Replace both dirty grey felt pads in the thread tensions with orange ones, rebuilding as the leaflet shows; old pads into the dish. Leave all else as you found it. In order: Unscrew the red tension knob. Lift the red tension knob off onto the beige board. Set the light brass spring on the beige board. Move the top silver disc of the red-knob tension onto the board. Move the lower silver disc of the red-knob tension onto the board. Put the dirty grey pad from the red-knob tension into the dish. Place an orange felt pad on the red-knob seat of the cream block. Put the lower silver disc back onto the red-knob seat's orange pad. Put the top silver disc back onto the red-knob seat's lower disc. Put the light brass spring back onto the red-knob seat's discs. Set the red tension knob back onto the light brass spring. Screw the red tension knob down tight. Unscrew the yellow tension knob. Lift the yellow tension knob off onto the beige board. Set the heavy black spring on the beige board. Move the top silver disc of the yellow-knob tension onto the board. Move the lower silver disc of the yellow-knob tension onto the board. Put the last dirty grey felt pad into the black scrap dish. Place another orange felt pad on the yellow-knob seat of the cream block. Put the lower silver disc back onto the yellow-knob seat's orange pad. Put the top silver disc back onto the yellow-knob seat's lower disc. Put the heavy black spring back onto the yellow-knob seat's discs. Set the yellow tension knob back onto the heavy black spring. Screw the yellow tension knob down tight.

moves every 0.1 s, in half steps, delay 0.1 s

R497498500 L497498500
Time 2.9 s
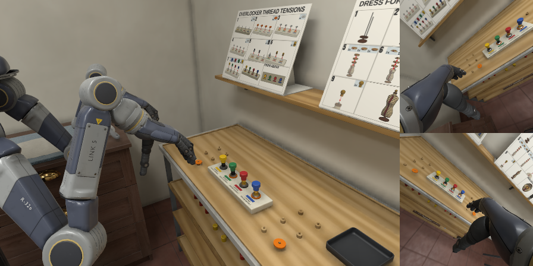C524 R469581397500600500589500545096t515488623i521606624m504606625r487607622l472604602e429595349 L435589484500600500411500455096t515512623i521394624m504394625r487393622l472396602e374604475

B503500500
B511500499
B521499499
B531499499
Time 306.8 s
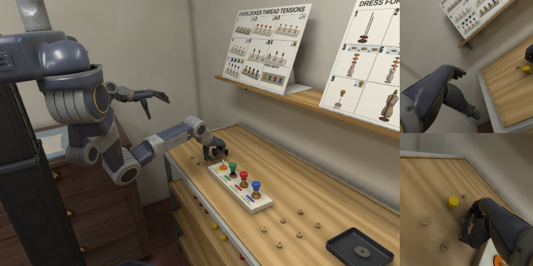C524 R500642506496600507567497574010t518529607i518563608m506544570r490540561l479539555e428599430 L440596553545587521422550463096t515512623i521394624m504394625r487393622l472396602e376608476

Rm500500497r500500497l500501498
R498498499
R498494499m500500497r500501498l500500498
R498488499
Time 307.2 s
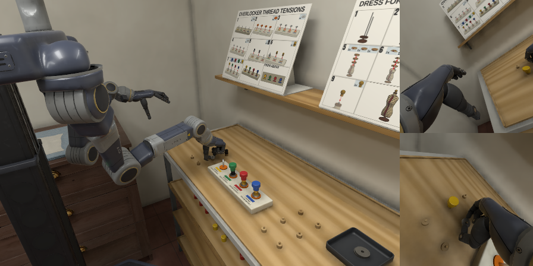C524 R500641506496600507567497574010t518529607i518563608m506544566r491540558l479540553e428599430 L440596553545587521422550463096t515512623i521394624m504394625r487393622l472396602e376608476

R500480497m500500497r499501498l500501498
R501472493
R508464475500498500500
R515460455500494500500m500501499r500502499
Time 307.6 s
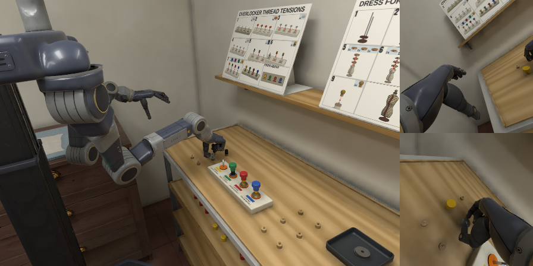C524 R501636504496600507567497574010t518529607i518563608m507544563r490541556l478541551e428599430 L440596553545587521422550463096t515512623i521394624m504394625r487393622l472396602e376608476

R521458436500492500500
R526456424499490502500
R527460420499490502500e515502492
R526470424502492501500e512502492
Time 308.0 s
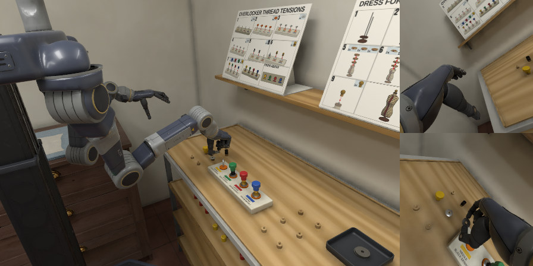C524 R506627488496600507562497579011t518529607i518563608m506545563r490543556l478541551e431601427 L440596553545587521422550463096t515512623i521394624m504394625r487393622l472396602e376608475

R520486440502492501500
R512500458500492500500
R508506475499494502500
R503504490
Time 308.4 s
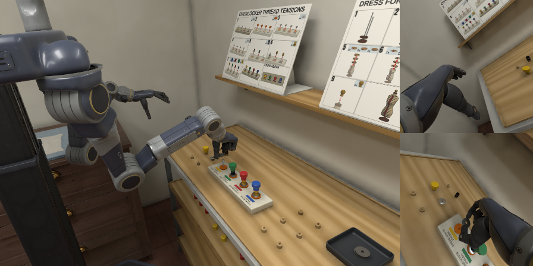C524 R509626479495600507557497582011t518529607i518563608m506545563r490543556l478541551e433602425 L440596553545587521422550463096t515512623i521394624m504394625r487393622l472396602e376608475

R500500497
hold
hold
R498508499
R501518498
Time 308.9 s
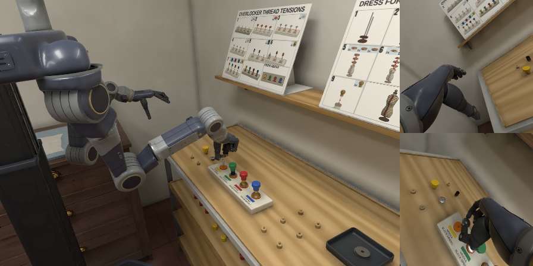C524 R510626479494600507557498582011t518529607i518563608m506545563r490543556l478541551e433602425 L440596553545587521422550463096t515512623i521394624m504394625r487393622l472396602e376608475

R501520498500500497500
R498518499
R498520499
R498526499
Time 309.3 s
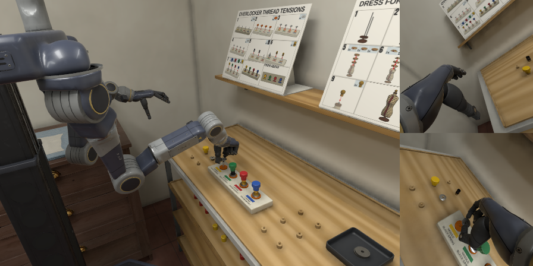C524 R510631479496600507557497582011t518529607i518563608m506545563r490543556l478541551e432603422 L440596553545587521422550463096t515512623i521394624m504394625r487393622l472396602e376608475

R498528499
R498528499
R498520499
R500510497
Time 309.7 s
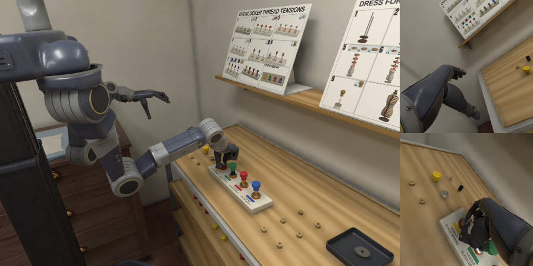C524 R510637479495600506557497582011t518529607i518563608m506545563r490543556l478541551e432604420 L440596553545587521422550463096t515512623i521394624m504394625r487393622l472396602e376608475

R498504499
hold
hold
R498500499500498500500t499507496i501492496
